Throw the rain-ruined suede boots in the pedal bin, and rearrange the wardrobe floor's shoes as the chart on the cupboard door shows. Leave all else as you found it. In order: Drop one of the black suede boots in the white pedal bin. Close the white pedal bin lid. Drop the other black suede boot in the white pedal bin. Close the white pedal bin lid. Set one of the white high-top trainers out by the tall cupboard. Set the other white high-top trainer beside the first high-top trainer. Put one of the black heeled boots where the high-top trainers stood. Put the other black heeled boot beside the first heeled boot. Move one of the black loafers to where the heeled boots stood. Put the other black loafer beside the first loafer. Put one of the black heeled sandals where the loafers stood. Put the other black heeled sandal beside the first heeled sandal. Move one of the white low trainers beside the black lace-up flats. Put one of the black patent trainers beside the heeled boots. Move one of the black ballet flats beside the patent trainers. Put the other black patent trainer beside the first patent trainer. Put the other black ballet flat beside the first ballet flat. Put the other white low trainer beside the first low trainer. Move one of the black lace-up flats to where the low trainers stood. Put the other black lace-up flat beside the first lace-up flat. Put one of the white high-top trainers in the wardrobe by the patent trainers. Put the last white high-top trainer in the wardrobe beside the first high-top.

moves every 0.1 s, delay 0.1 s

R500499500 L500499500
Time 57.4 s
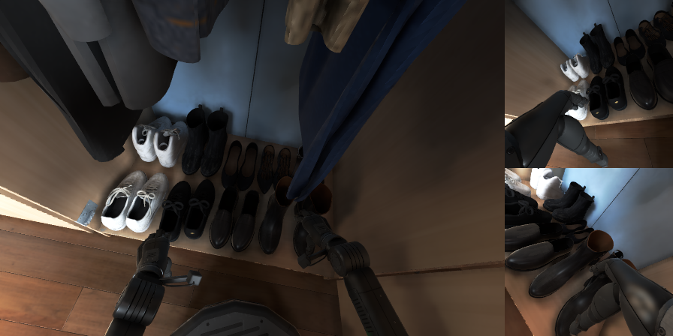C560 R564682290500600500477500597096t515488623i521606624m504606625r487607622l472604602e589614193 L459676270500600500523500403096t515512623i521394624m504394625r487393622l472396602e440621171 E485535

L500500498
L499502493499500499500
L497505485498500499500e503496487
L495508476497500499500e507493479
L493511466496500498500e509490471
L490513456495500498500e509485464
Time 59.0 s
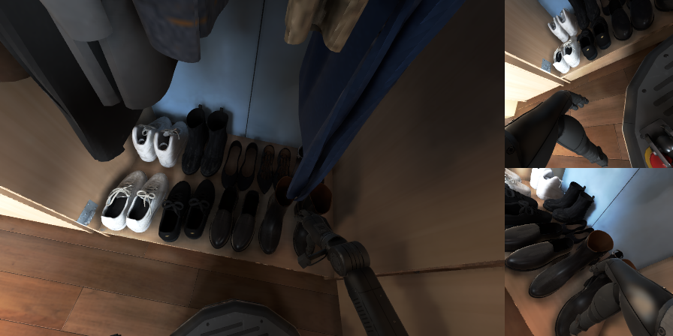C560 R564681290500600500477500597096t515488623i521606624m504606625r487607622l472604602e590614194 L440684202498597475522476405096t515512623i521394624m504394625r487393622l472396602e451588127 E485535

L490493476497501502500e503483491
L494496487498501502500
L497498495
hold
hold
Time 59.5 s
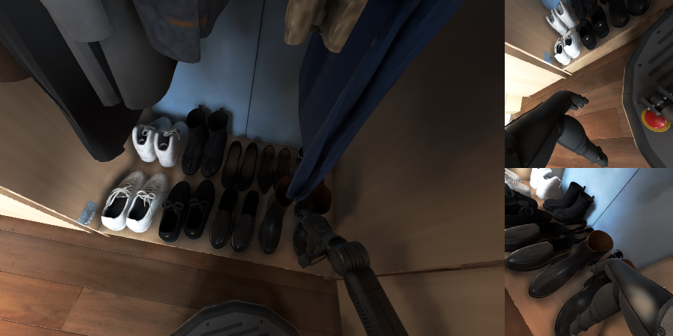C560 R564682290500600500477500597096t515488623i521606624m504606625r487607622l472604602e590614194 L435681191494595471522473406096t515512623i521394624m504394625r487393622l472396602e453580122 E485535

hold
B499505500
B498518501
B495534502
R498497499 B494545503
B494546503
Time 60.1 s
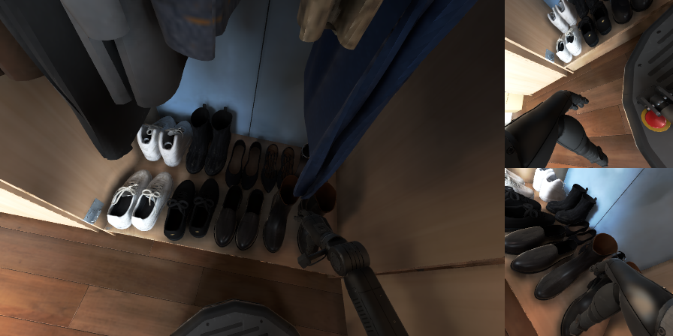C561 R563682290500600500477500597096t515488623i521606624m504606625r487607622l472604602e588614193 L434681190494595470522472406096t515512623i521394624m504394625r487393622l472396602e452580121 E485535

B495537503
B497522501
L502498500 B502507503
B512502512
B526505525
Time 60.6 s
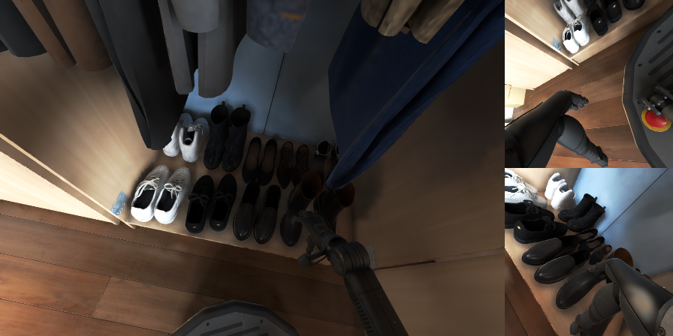C560 R565681290500600500477500597096t515488623i521606624m504606625r487607622l472604602e590614194 L435681191494596471521473406096t515512623i521394624m504394625r487393622l472396602e454580123 E485535

B539511536
B549515546
B555517553
B559519557
B560519557
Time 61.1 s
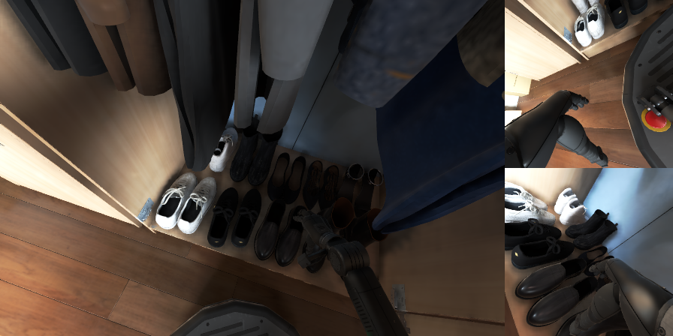C560 R564682290500600500477500597096t515488623i521606624m504606625r487607622l472604602e589614194 L435681191494595471522473406096t515512623i521394624m504394625r487393622l472396602e453580122 E485535

B556517554
B551515549
B542513540
B530509529
B516505516
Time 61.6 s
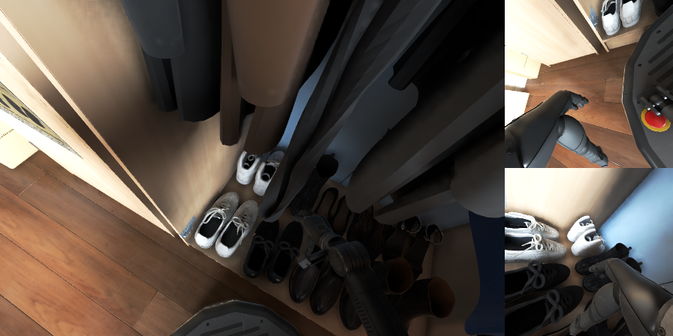C561 R564682289500600500477500597096t515488623i521606624m504606625r487607622l472604602e590614193 L435681190494595470522472406096t515512623i521394624m504394625r487393622l472396602e453580121 E485535

hold
hold
hold
hold
hold
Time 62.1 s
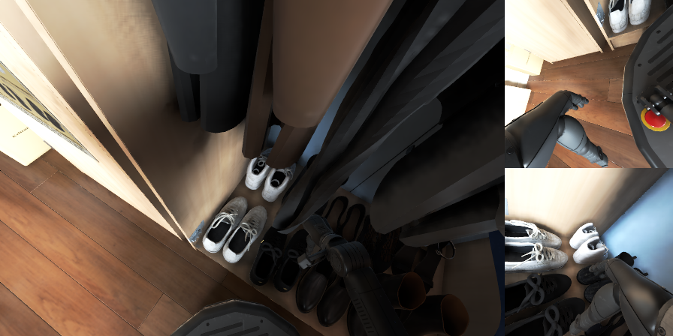C560 R564682290500600500477500597096t515488623i521606624m504606625r487607622l472604602e589614194 L435681191494595471522473406096t515512623i521394624m504394625r487393622l472396602e453580122 E485535

hold
hold
R500500500 L500500500
R500506498499500500500e505503501 L500505498499500500500e500503501
R501515497e511509503 L501512497e501508503
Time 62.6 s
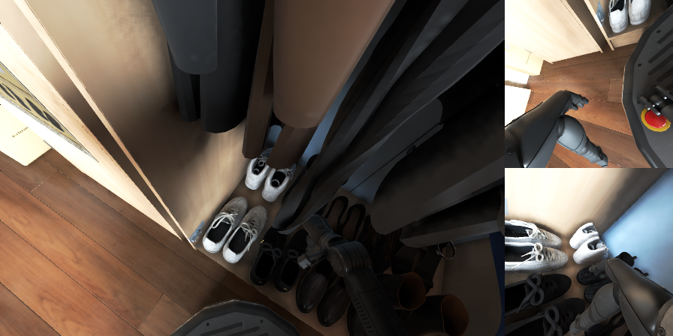C560 R564682290500600500477500597096t515488623i521606624m504606625r487607622l472604602e590614194 L435681191494595471522472406096t515512623i521394624m504394625r487393622l472396602e453580122 E485535

R501519498e513514503 L501517498e501511504
R500513501e512514504 L499514502e501510504
R499504504501500500500e510508504 L499507503501500500500e501507503
R499497504e506501503 L499500503
R499496501501500500500
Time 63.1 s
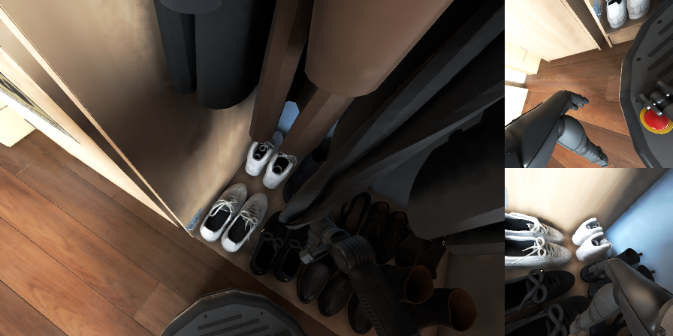C564 R566675282500600500478500597096t515488623i521606624m504606625r487607622l472604602e596607187 L436675184494595470521472406096t515512623i521394624m504394625r487393622l472396602e454572117 E485535

hold
R500501499
hold
E511508
E533525
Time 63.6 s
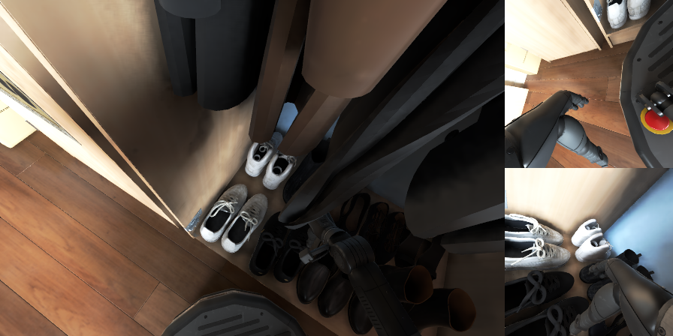C564 R566676283500600500478500597096t515488623i521606624m504606625r487607622l472604602e597607188 L436675185494595470521472406096t515512623i521394624m504394625r487393622l472396602e454572117 E485535

E554541
E559545
E543532
hold
hold
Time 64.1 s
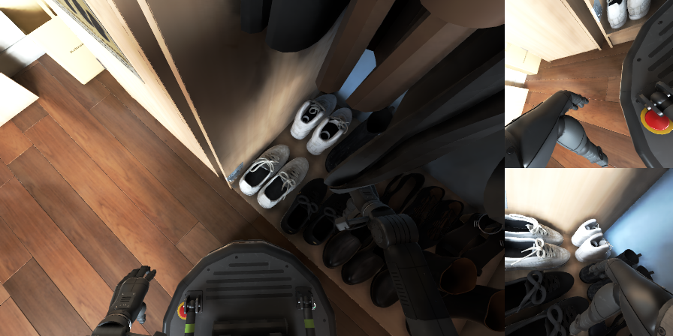C576 R577673272500600500498500600096t515488623i521606624m504606625r487607622l472604602e587604173 L429673202488595472501472404096t515512623i521394624m504394625r487393622l472396602e433570133 E499545

hold
hold
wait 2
R504500504499503501500t500502501i500498501m500497500r500497500l500498501
R508501508498507501500t500508501i500492501m500492500r500492500l500494503
R512501511498510501500t500511501i500489501m500488500r500488500l500492504
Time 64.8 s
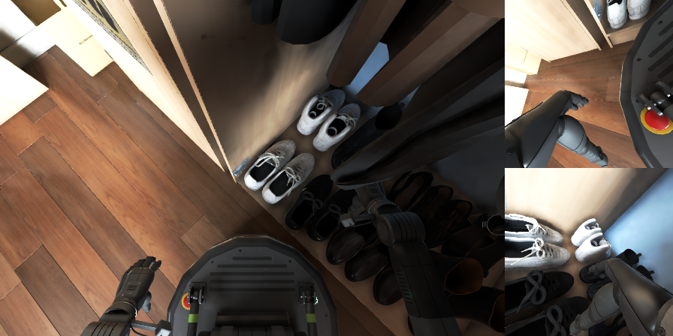C577 R578673271500600499501501600096t515488623i521605624m504606625r487606622l472604603e586605172 L429672204487595473500472404096t515512623i521394624m504394625r487393622l472396602e432569134 E500546

R514501512497512502500t500512500i500487500m500488500r500488500
R517500515497514502500t500512500i500489500m500488500r500488500l501495502
R519499517497516502500t500513500i500488500m500488500r500488500l501493503
R521499518497518502500t500513500i500488500m500488500r500488500l500488503
R522497519498518502500t500506500i500498500m500499500r500495500l500490502
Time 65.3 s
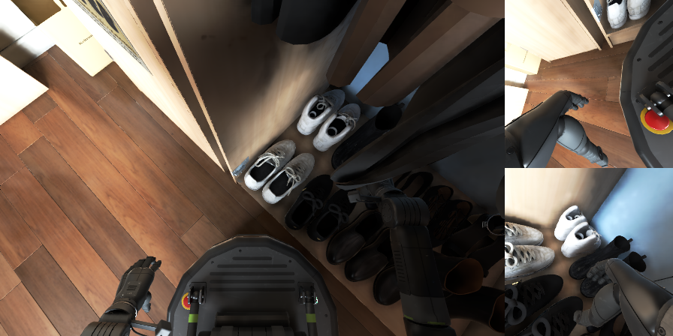C577 R586673278495600495524506597065t515507624i521586626m504587625r488587622l472594607e581610180 L429672204487595472500472404096t515512623i521394624m504394625r487393622l472396602e432569134 E500546

R521496519498518501500t501518498i500492499m500496499r500496500l500491500
R521495518498518501500t500502500i500498500m500496500r500498500l500499500
R521494517499518501500t500509499i500493499l500498500e497507524
R522493517500519501500t499494501i500501501e504504522
R522492516501519501500i500501500e501503522 L500499500
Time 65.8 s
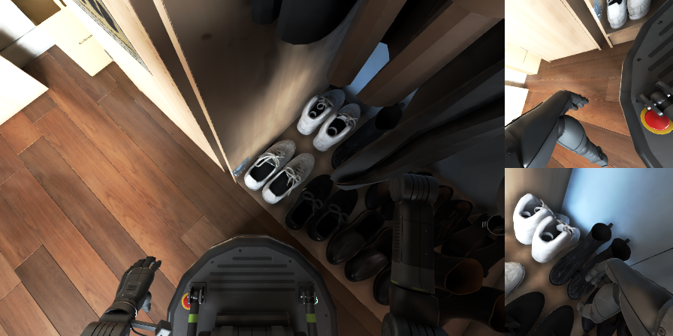C577 R597672288490599494555511583043t515520624i521577625m504579625r488579622l472583609e576616193 L429672203487595472500472404096t515512623i521394624m504394625r487393622l472396602e432569134 E500546

R521490516501518500500e497503523
R520490515501518500500e500502523
R520489514501518500500e506501521
R521488514502519500500e504500521
R521488513502519500500
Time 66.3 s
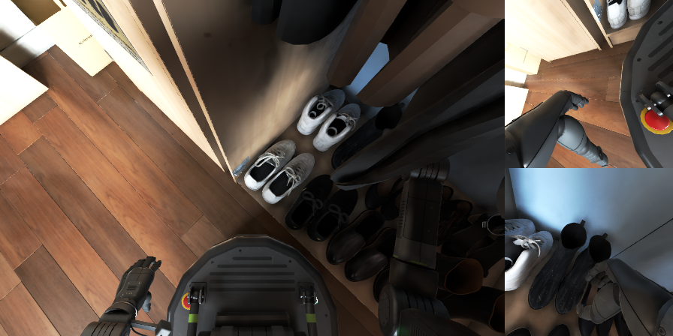C577 R609667297487599500580511560047t515516625i521578625m504578625r488579622l473581609e577617205 L429672203487595472500472404096t515512623i521394624m504394625r487393622l472396602e432569134 E500546

R520487512502518500500
R520486512503518500500
R519485512504518499500
R518486510503518499500e502498520
R519485509503518499500e506496519
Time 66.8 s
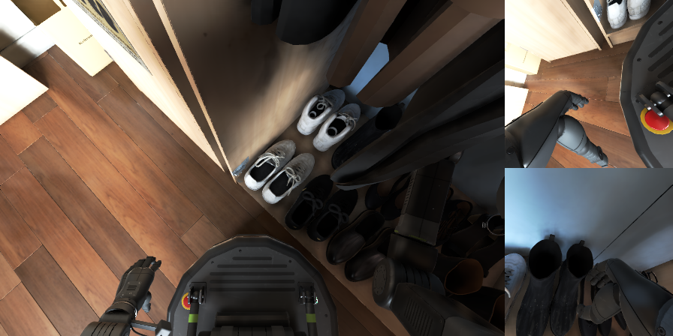C577 R620660304489599510596508527047t515516625i521578625m504578625r488579622l473581609e576617219 L429672203487595472500472404096t515512623i521394624m504394625r487393622l472396602e432569134 E500546

R520483509504518499500e508495518
R519483508504518499500e504495519
R518483507504518499500e501496520
R517483507505518499500e499495520
R517482506505518499500
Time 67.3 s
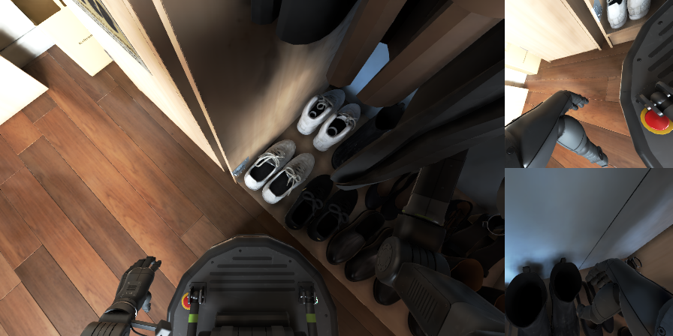C577 R630653309494598519600507497047t515516625i521578625m504578625r488579622l473581609e578614227 L429672203487595472500472404096t515512623i521394624m504394625r487393622l472396602e432569134 E500546

R517481505505518498500
R516482504505518498500
R515485504504517499500
R514488504504516499500
R512495504504514498500
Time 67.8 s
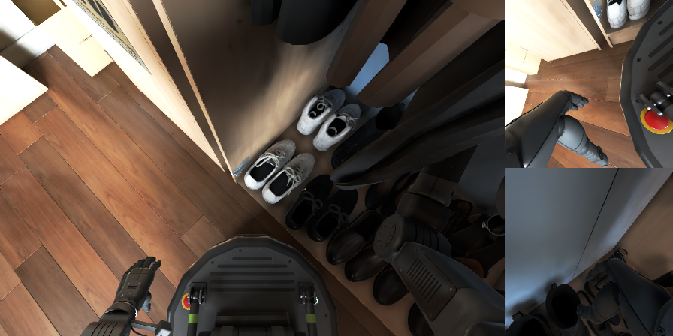C577 R639644312504596528594506465047t515516625i521578625m504578625r488579622l473581609e577611238 L429672203487595472500472404096t515512623i521394624m504394625r487393622l472396602e432569134 E500546

R509504504504511498500
R506515505503509499500
R504522505502507499500
R502527505501504499500
R500527505
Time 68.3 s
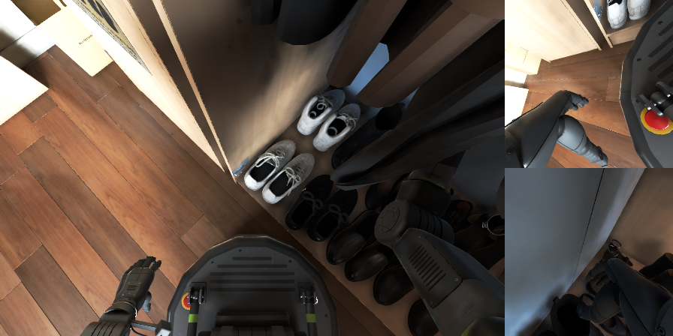C577 R644649315512594532585507448047t515516625i521578625m504578625r488579622l473581609e577608244 L429672203487595472500472404096t515512623i521394624m504394625r487393622l472396602e432569134 E500546

R499527504
R499522503
R499513501
hold
hold
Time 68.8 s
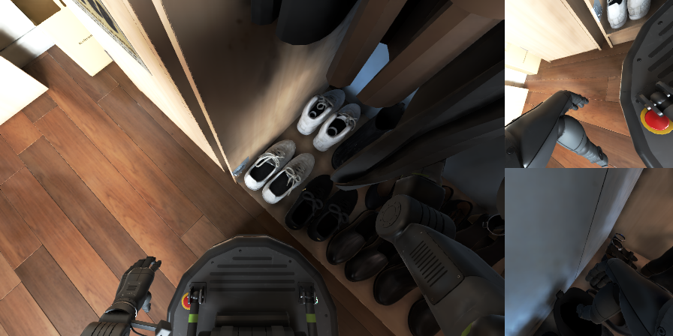C577 R644662317513594532584507447047t515516625i521578625m504578625r488579622l473581609e577607246 L429672203487595472500472404096t515512623i521394624m504394625r487393622l472396602e432569134 E500546

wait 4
R500497500
hold
hold
hold
R500506499
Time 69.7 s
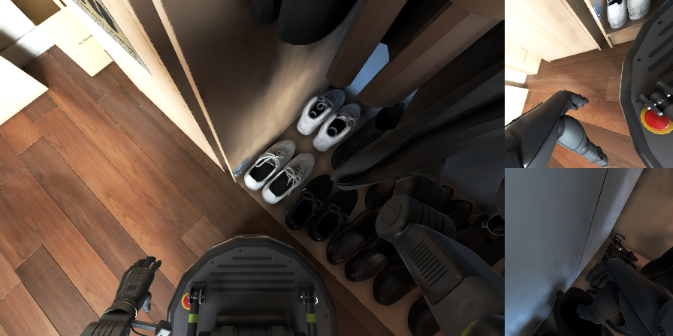C577 R644662317513594532584507447047t515516625i521578625m504578625r488579622l473581609e577607246 L429672203487595472500472404096t515512623i521394624m504394625r487393622l472396602e432569134 E500546

R501515500501500500500
R502521501501499500500
R502523501
R502523501
R502521502
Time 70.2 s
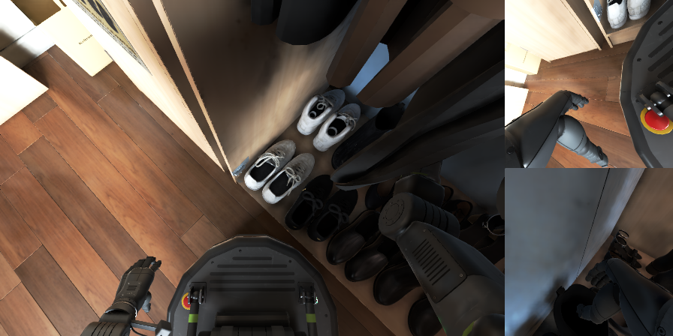C577 R645670317512594533585507447047t515516625i521578625m504578625r488579622l473581609e579606248 L429672203487595472500472404096t515512623i521394624m504394625r487393622l472396602e432569134 E500546

R502517502
R501512501
R501506500
R500501500
hold
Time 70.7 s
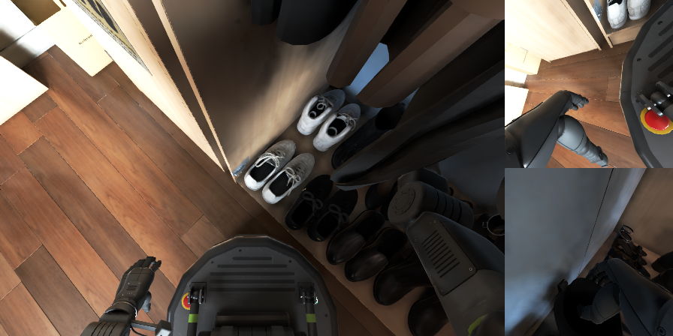C577 R646679318512594533585507448047t515516625i521578625m504578625r488579622l473581609e582602252 L429672203487595472500472404096t515512623i521394624m504394625r487393622l472396602e432569134 E500546

Rt500503500i500497500m500497500r500497500l500498500
Rt500505500i500495500m500495500r500495500l500496500
Rm500495500r500495500l500496500
Rt500505500i500496500m500495500r500495500l500496500
Rt500504500i500496500m500495500r500495500l500496500
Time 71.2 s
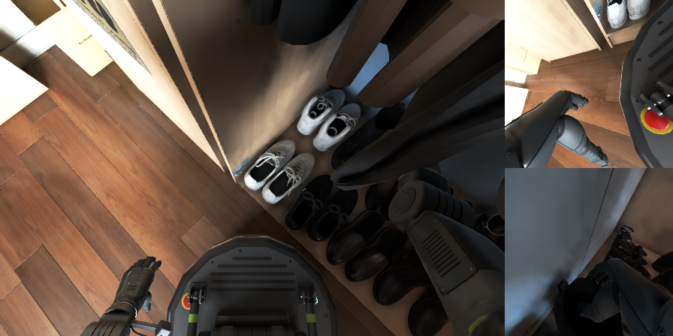C577 R646679318512594533585507448038t515520625i521573625m504573625r488574622l472577609e582602252 L429672203487595472500472404096t515512623i521394624m504394625r487393622l472396602e432569134 E500546

Rt500505500i500496500m500495500r500495500l500496500
Rt500505500i500496500m500495500r500495500l500496500
Rt500505500i500496500m500495500r500495500l500495500
Rt500505500i500496500m500495500r500495500l500495500
Rt500505500i500496500m500495500r500495500l500495500
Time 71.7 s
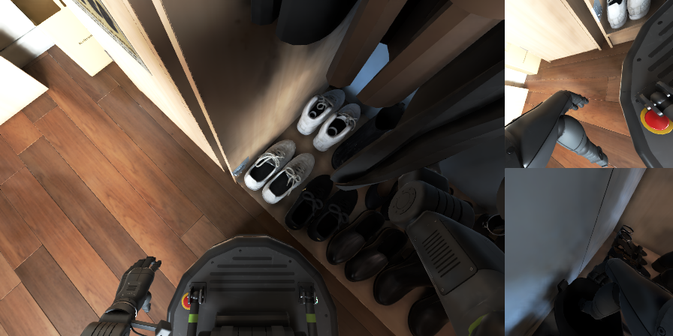C577 R646679318512594533585507448024t515527625i521567625m504565625r488567622l472570609e582602252 L429672203487595472500472404096t515512623i521394624m504394625r487393622l472396602e432569134 E500546

Rt500505500i500496500m500495500r500495500l500495500
Rt500505500i500496500m500495500r500495500l500494500
Rt500505500i500496500m500495500r500495500l500494500
Rt500505500i500496500m500495500r500494500l500494500
Rt500505500i500495500m500495500r500494500l500494500
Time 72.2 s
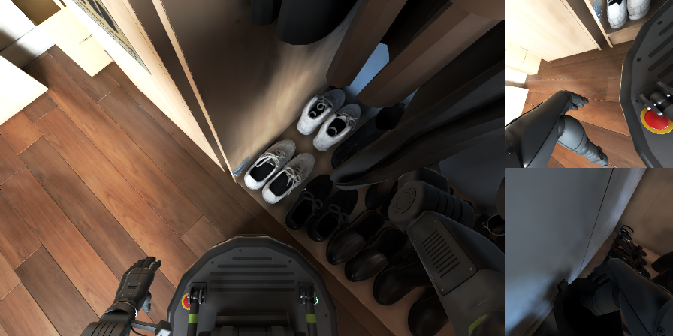C577 R646679318512594533585507448010t515534625i521561625m504557626r488559622l472562609e582602252 L429672203487595472500472404096t515512623i521394624m504394625r487393622l472396602e432569134 E500546

Rt500506500i500495500m500495500r500494500l501494500
Rt500506500i500495500m500499500r500495500l501494500
Ri500495500m500500499
Rt500504499i500499500m500498499r500497499l500496500
Rt502518493i499492497m500494498r500497498
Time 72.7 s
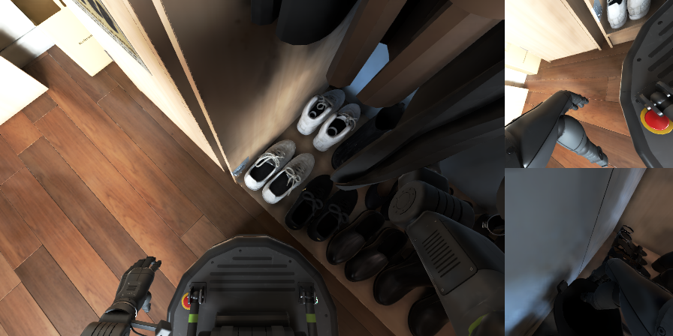C577 R646679318512594533585507448001t515539626i521556626m504555626r487552622l473553610e582602252 L429672203487595472500472404096t515512623i521394624m504394625r487393622l472396602e432569134 E500546

Rt504532484i499485493m501490496r501495498
Rt506540476i499480490m501488494r501494497
R499497499i499480490
R497493497t505538477i499479489m500487493l500499500
R494488495t505538478
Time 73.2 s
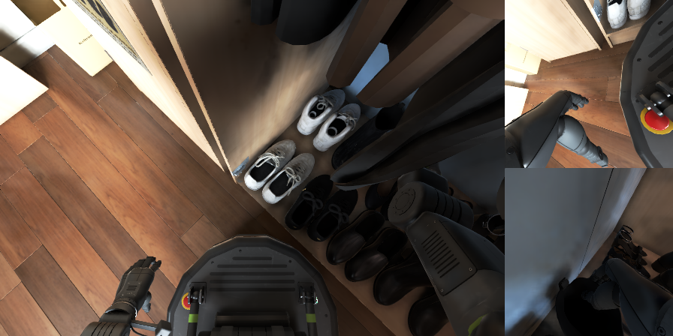C577 R645679318512594533585507448000t515543624i519555625m505553626r487551622l472551610e581602252 L429672203487595472500472404096t515512623i521394624m504394625r487393622l472396602e432569134 E500546

R492482492
R491476490
R490471490
R492466490e498510481
R494459492e505507483
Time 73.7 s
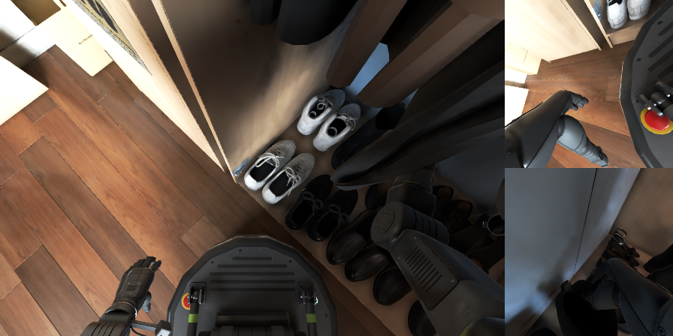C577 R641668314513594533585507447000t515542624i521555625m502553625r487550621l472550610e575609243 L429672203487595472500472404096t515512623i521394624m504394625r487393622l472396602e432569133 E500546

R496452495e505503489
R497448498e503500498
R498445498
R499443498
R499444499i499480490r501497499e500494513
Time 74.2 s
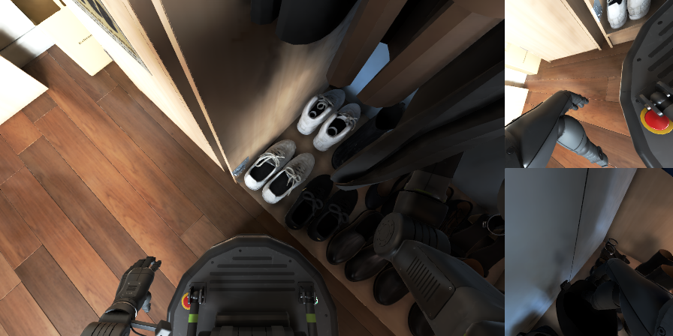C577 R639643311513594533585507448000t515542624i521555625m502553625r487550621l472550610e577611238 L429672203487595472500472404096t515512623i521394624m504394625r487393622l472396602e432569133 E500546

R499447499e502493515
R499452499
R499459498
R499468499
R499481499
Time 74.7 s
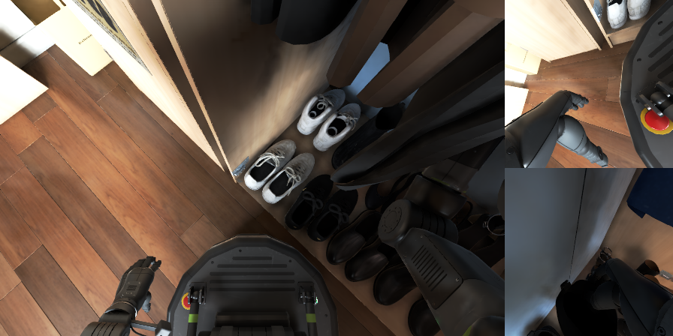C577 R638619310513594533585507448000t515542624i520555625m502553625r488550621l472550610e578608244 L429672203487595472500472404096t515512623i521394624m504394625r487393622l472396602e432569133 E500546

hold
Rm503487493
hold
hold
R497498495500497499500
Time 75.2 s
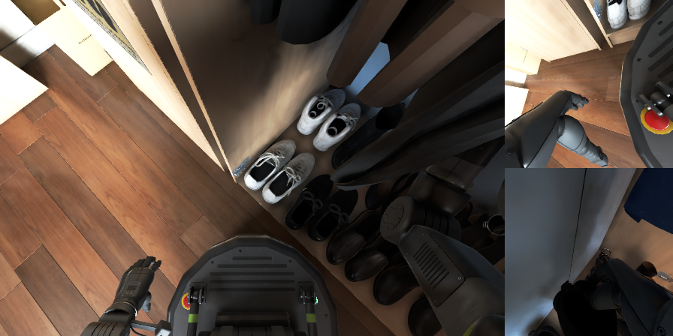C577 R638616310513594533585507448000t516542624i521554624m509553626r488550621l472550610e579607245 L429672203487595472500472404096t515512623i521394624m504394625r487393622l472396602e432569133 E500546

R494500490500494498500
R491501485501492497500
R489500484501490496500
R486501481501488495500
R483500479501486495500i498481491m496485491
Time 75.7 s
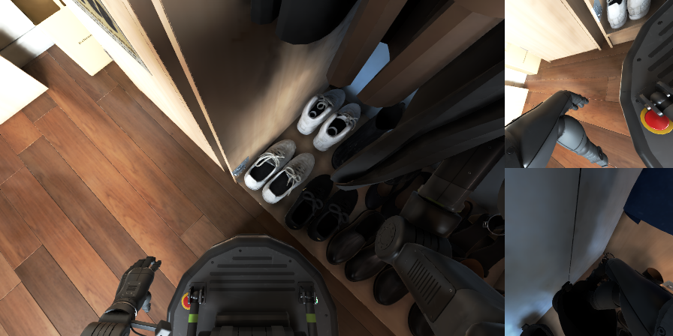C577 R634618305514592536592502460000t516542624i521554625m509553626r488550621l472550610e577612236 L429672203487595472500472404096t515512623i521394624m504394625r487393622l472396602e432569133 E500546

R479500477501485495500e496511455
R476499476500484495500
R473498475500483496500e499505451
R470497476500483497500e504501451
R469495477500483498500e508497452
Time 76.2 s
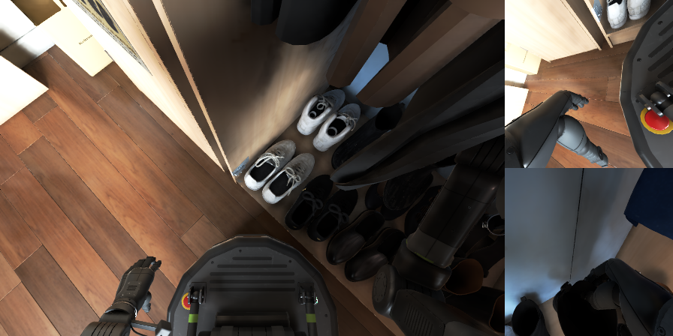C577 R622618293512591541599493488000t516542625i524554625m507553626r488550621l472550610e575617213 L429672203487595472500472404096t515512623i521394624m504394625r487393622l472396602e432569134 E500546

R470495478500484499500e505495457
R473495480500486500500e500495464
R476495483499488500500e498495470
R479495486499490500500e498495476
R482496488500492501500e499495480
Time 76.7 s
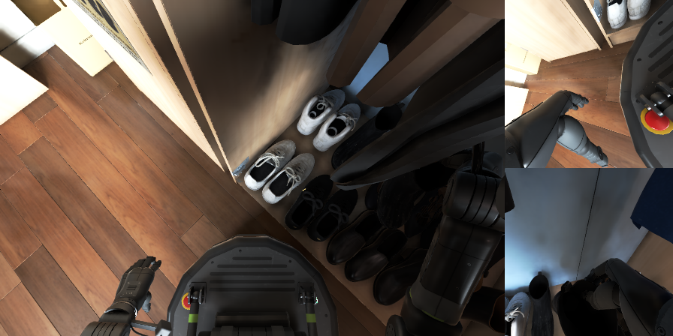C577 R607617282503591542599490514000t516542625i524554625m507553626r488550621l472550610e577615191 L429672204487595472500472404096t515512623i521394624m504394625r487393622l472396602e432570134 E500546

R489497492
hold
R500498500499500500500
hold
hold
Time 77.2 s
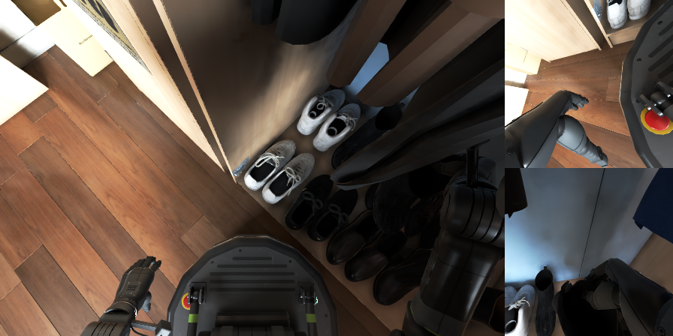C577 R603616280500591542598491519000t516542625i524554625m507553626r488550621l472550610e576614185 L429672204487595472500472404096t515512623i521394624m504394625r487393622l472396602e432569134 E500546

hold
hold
B498501499
B492503497
B483507494
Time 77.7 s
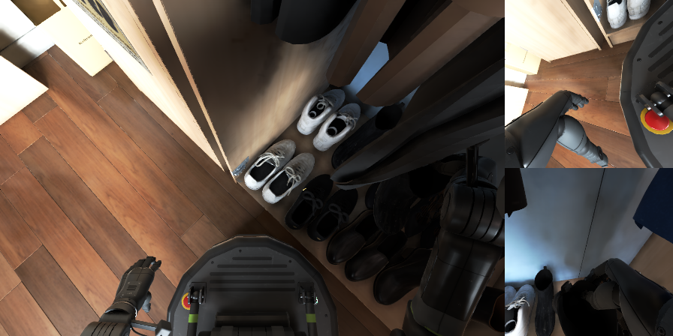C577 R603617280500591542598491519000t516542625i524554625m507553626r488550621l472550610e576613186 L429672203487595472500472404096t515512623i521394624m504394625r487393622l472396602e432569134 E500546

Rt505539477m498484490r501496498 B474510491
B465514488
B458517485
Rm500486492 B451520482
B446522480
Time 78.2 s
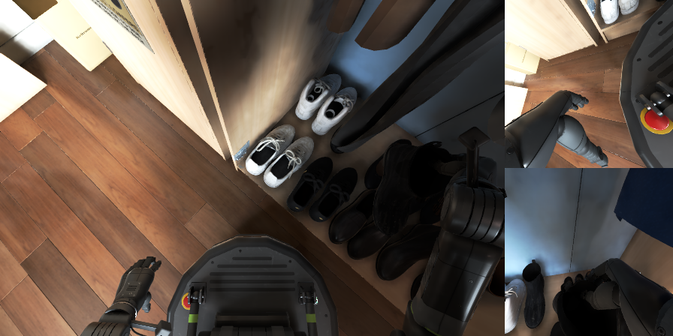C577 R603616280500591542598491519000t517542625i524554625m504552625r488549621l472550610e577613188 L429672203487595472500472404096t515512623i521394624m504394625r487393622l472396602e433569136 E500546

B442524478
B438525477
B435526477
B434527477
B436527476
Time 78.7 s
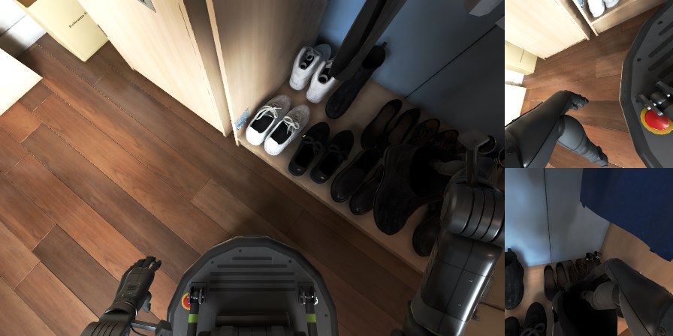C577 R603616280500591542598491519000t517542625i524554625m506552625r488549621l472550610e577614190 L429672204487595472500472404096t515512623i521394624m504394625r487393622l472396602e433569137 E500546

B438526476
B441524478
B445523480
B450521482
B457518484
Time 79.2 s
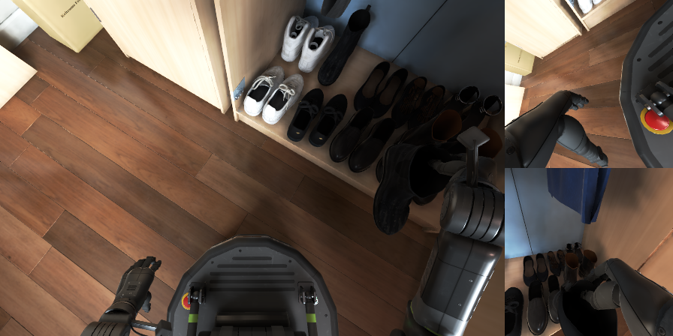C577 R603616280500591542598491519000t517542625i524554625m506552625r488549621l472550610e577614189 L429672204487595473500472404096t515512623i521394624m504394625r487393622l472396602e433570137 E500546

B463515487
B471511490
B480508493
B489504496
R500500501i495480490m500485491r500498499
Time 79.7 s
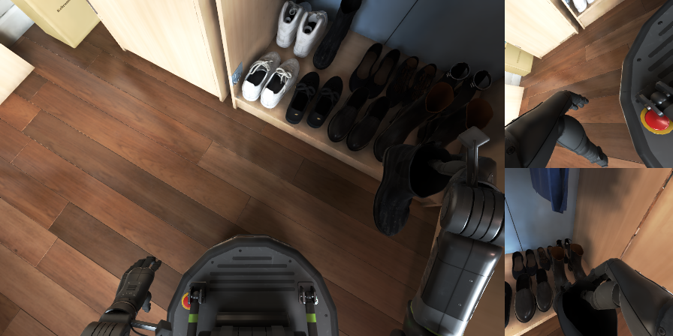C576 R603616280500591542598491519000t517542625i524554625m506552625r488549621l472550610e577614187 L429672204487595473500472404096t515512623i521394624m504394625r487393622l472396602e432570135 E500546

hold
hold
Rm502487493
hold
hold
